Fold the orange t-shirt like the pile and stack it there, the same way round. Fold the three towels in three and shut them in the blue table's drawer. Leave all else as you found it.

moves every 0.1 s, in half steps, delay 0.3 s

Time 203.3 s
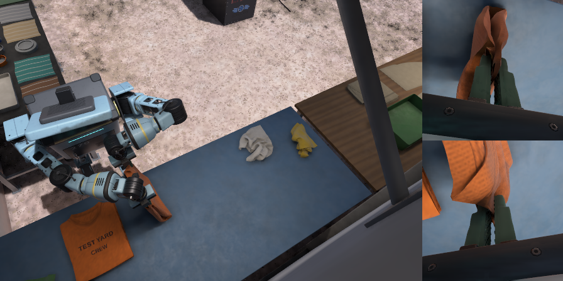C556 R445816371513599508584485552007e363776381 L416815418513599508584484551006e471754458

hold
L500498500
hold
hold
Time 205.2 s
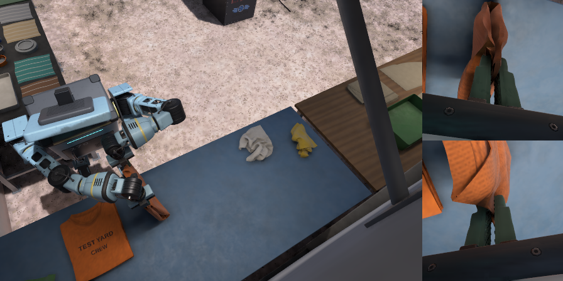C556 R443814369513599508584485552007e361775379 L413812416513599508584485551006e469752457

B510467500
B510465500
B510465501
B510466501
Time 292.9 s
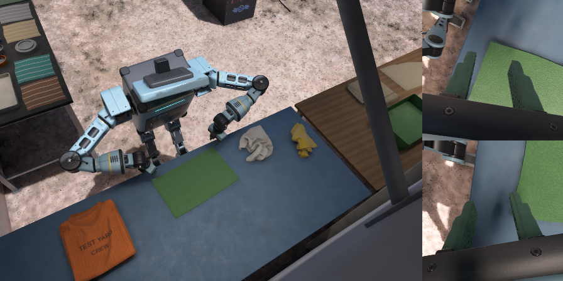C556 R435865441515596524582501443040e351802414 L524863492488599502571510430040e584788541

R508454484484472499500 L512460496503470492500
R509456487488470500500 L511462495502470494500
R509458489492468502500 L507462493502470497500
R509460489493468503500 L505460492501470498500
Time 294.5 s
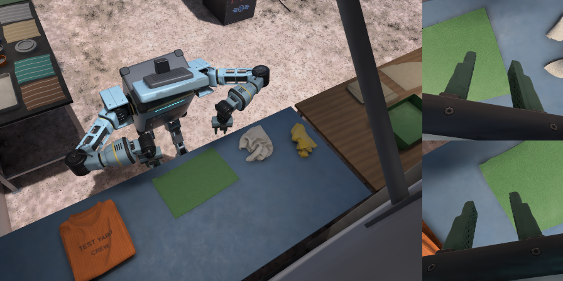C556 R441829430501600505593497537040e367785405 L530829484498600503599502513040e583771541

R503490495499490502500 L501490496501492498500
hold
hold
hold
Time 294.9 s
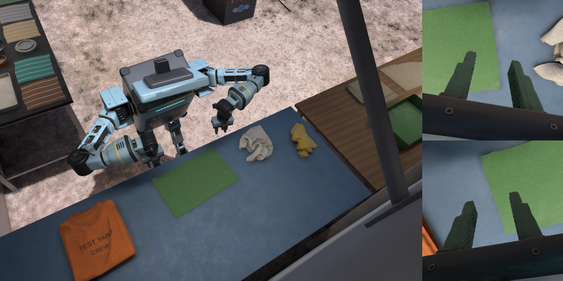C556 R443824428498600503585500553040e371782404 L530824482499600504596500528040e582767539

R497504491500500500497 L502516494499496502497
R490508479 L506534487499494502500
R484512466498498499500 L509552479499490502500
R481514456 L510566473496488502500e502524487
R479516452498498499500 L511572472496486502500
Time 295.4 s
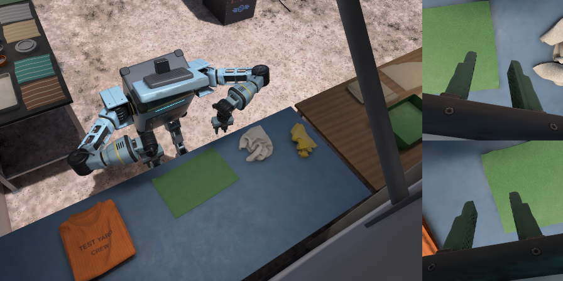C556 R443824427498600503585500553037e371782404 L530825481499600503595500530037e582768538

R478516454 L513572473496486502500
R478516454498498499500 L511572472496486502500
R478516454 L511572472496486502500
R479514452497498501500 L511570472496486502500
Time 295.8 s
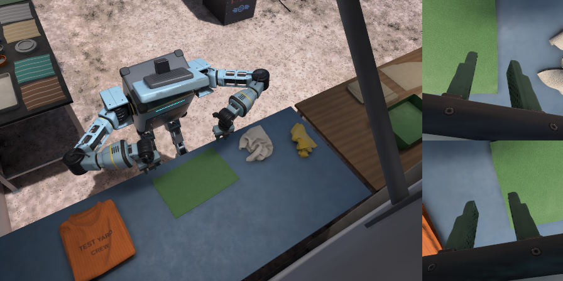C556 R439827418499600502584500554037e364785406 L533839476497600502592502538037e582773535

R479514452497498501500 L513570473497486501500e497530479
R479516455498496499500 L513572473497486501500e495528478
R479516455 L513570473496486502500e494532480
R484512463498498499500 L510556478496490502500
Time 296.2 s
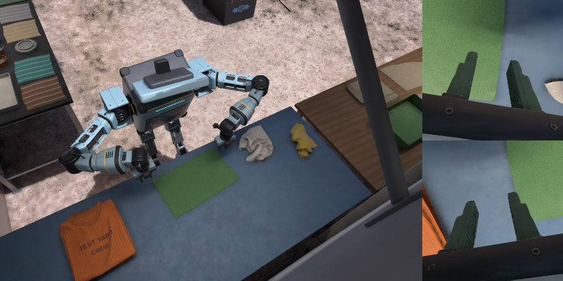C556 R435831408499600501583500555037e358787408 L535854470495600499588505548037e582781531

R488508475 L507540486497492501500
R494502487 L503518492
L499506497
hold
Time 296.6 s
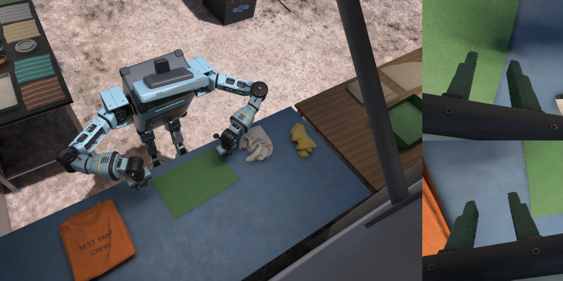C556 R430834399500600501582500557037e355788410 L538869465494600497583507556037e582788527

hold
L502526501
L502550501
L502538501
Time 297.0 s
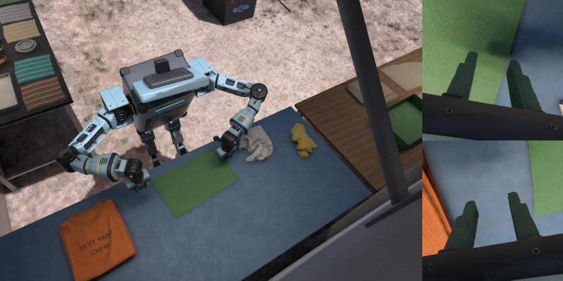C556 R430834397500600500582500557037e354788411 L538872464495600496582507557037e581789526

R500500500
L500500500
hold
L500504500
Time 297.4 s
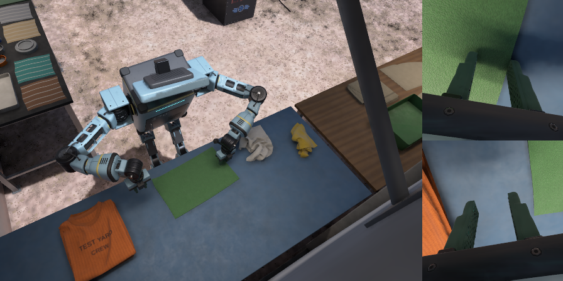C556 R430834397500600500582500557037e354788411 L538879464494600496582507557037e581793525

L500512500
L500520500
L500514500
hold
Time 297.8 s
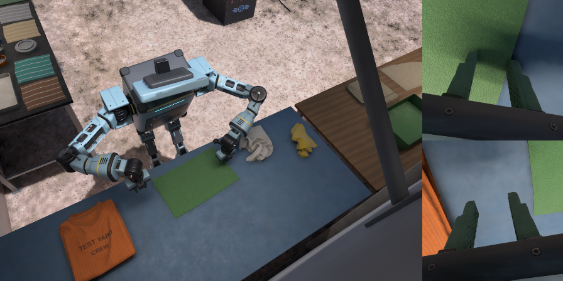C556 R430834397500600500582500557037e354788411 L538879464495600496582507557037e581793525

hold
L500504500499500502497
L498502499
L497502498499500502497
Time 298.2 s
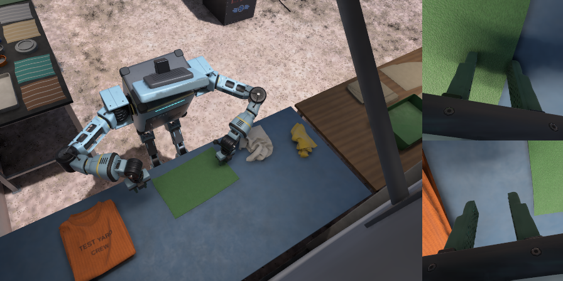C556 R430834397500600500582500557037e354788411 L538881464495600496582507557037e581794525

L495504497
L495502497501500503497
L495502497
L495504497498500503497
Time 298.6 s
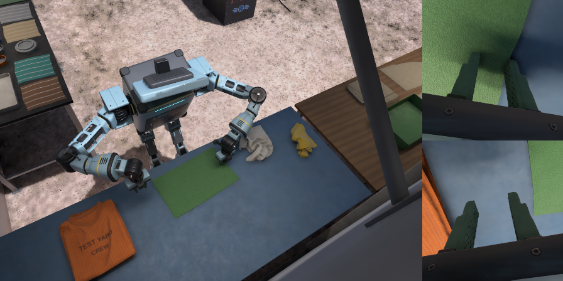C556 R430834397500600500582500557037e354788411 L538881463494600495582508557031e581795525

L495502497
L496502499499500502497
L495504497499500502500
L495502497499500502497
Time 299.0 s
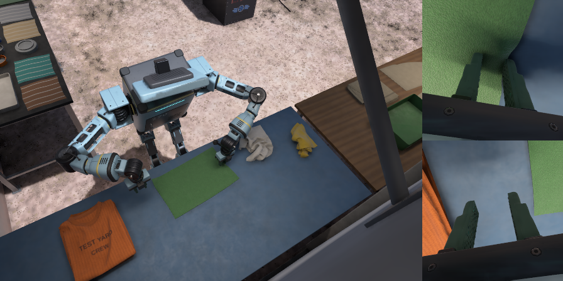C556 R430834397500600500582500557037e354788411 L537881463493600495581509557025e580795524

L495502497499500502500
L495502497498500503497
L495502497
L496502499499500502497
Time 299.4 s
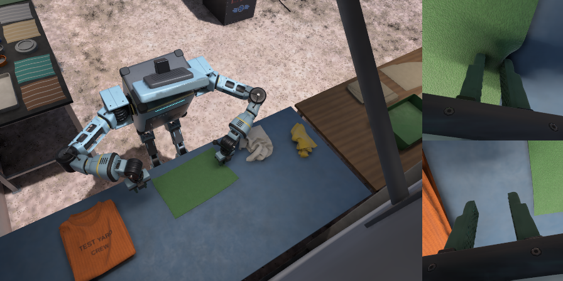C556 R430834397500600500582500557037e354788411 L536881462492599494581510557020e580795524

L497502498e499496494
L497502498499500502497
hold
L499502502502500501497
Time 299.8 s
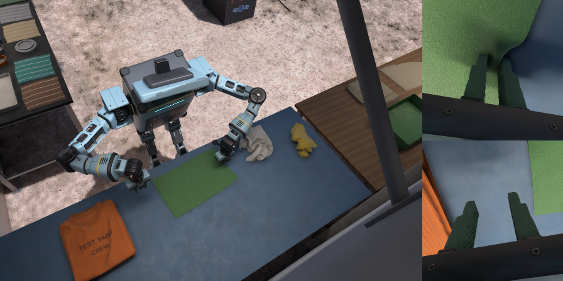C556 R430834397500600500582500557037e354788411 L536881462491599493581512557014e580796525

hold
L500502500500500500497
hold
hold
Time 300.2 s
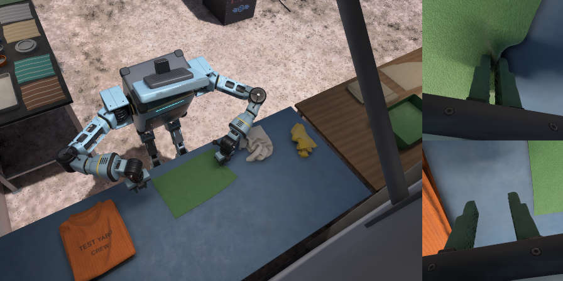C556 R430834397500600500582500557037e354788411 L535881462490599493581512557007e580795524

hold
hold
L500502500500500500490
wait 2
L498490499501500498500
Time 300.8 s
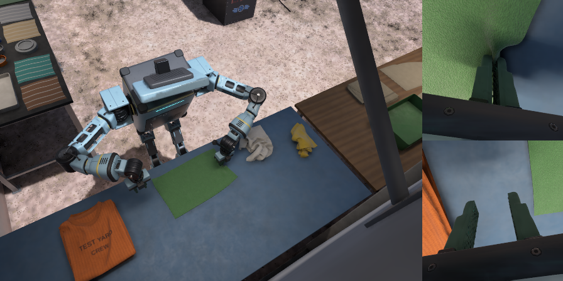C556 R430834397500600500582500557037e354788411 L535881462490599493581512557004e580795524

L497476498502500497500
L490460493504500493500
L485448490505500492500
L480446487507500493500
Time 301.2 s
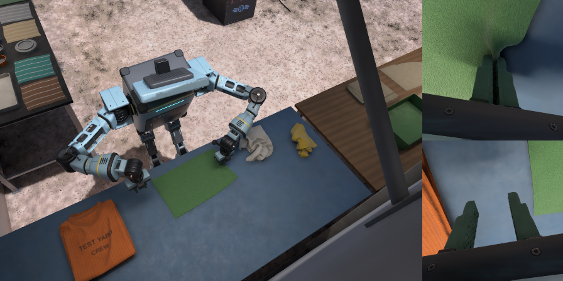C556 R430834397500600500582500557037e354788411 L535880461491599493581511557003e580795524

L475450484508500491500e483466457
L468456479507500490500e475466447
L466460475508500488500
L464464474509500487500
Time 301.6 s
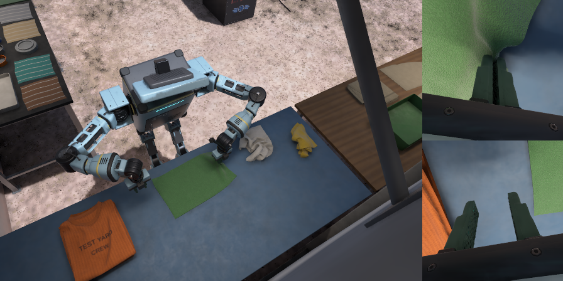C556 R430834397500600500582500557037e354788410 L532869459496600497582505558003e579790519

L462468475509500487500
L458472473510500488500
L457478471510500488500
L463484476508500488500
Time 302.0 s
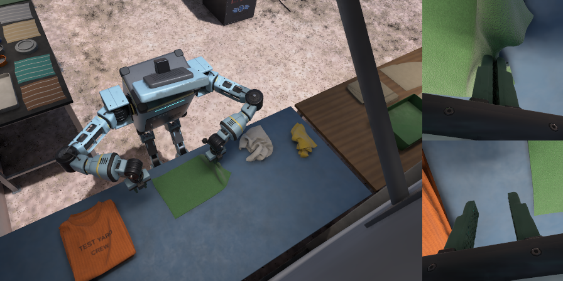C556 R430834397500600500582500557037e354788411 L523860453506600504582493557003e571782504

L475492484504500493500
L488496490502500497500
hold
R500500500
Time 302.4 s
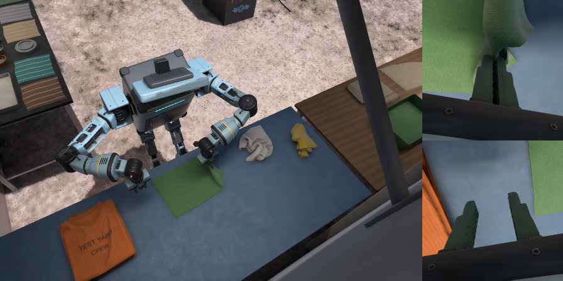C556 R430834397500600500582500557037e354788411 L516856448513599510581483557003e563780495

hold
hold
hold
hold
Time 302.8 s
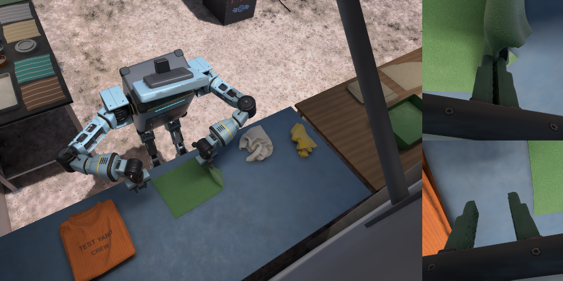C556 R430834397500600500582500557037e354788411 L515856447514598510581483557003e561780492

hold
L510504507499500502500
L519506515497500505500
L531512523495500508500e537502541
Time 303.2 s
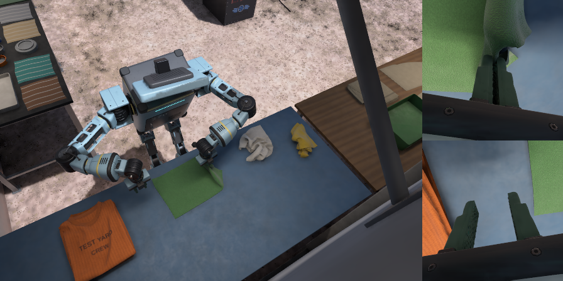C556 R430834397500600500582500557037e354788411 L515856447514598510581483557003e561780492

L538518525492500512500e542506552
L542524527492500512500e544514557
L540528526492500512500e541518561
L536532526492500512500e539522561
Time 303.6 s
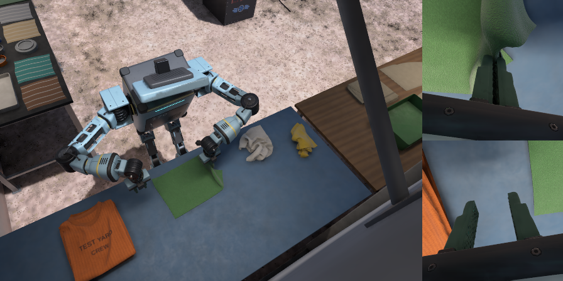C556 R430834397500600500582500557037e354788411 L520858451509599507581488557003e566781498

L535534523491500511500e532522557
L532542521492500512500e529526555
L528544519492500512500e521526548
L527546518493500510500
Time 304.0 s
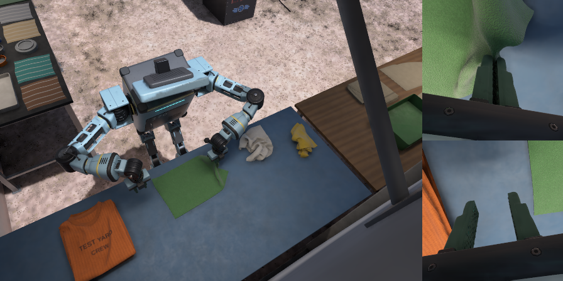C556 R430834397500600500582500557037e354788411 L528864457501600501582499557003e575784511

L525544516495500508500
L520536513
L515526510496500502500
L507514504
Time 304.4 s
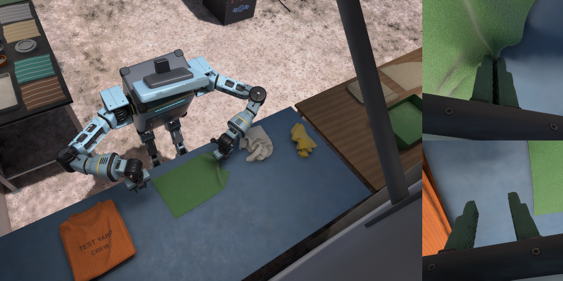C556 R430834397500600500582500557037e354788411 L534874461493600496582508557003e580790521

hold
L500500500
hold
L502500501500500500535
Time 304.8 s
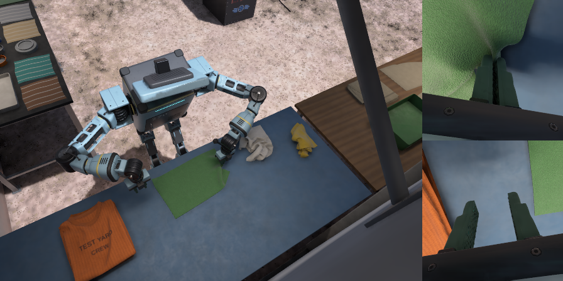C556 R430834397500600500582500557037e354788411 L537879463491599494582511557003e581793525

L510500507
L518496512504500498500
L523486515506500494500
L525476516505500492500
L517464514507500490500
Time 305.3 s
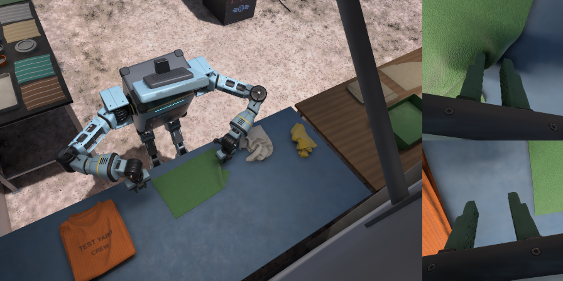C556 R430834397500600500582500557037e354788411 L538879464492599494582510557027e581793526

L507452507505500492500e499470497
L498448503505500496500e499468497
L497450505506500499500e500472500
L493452510506500502500e501476506
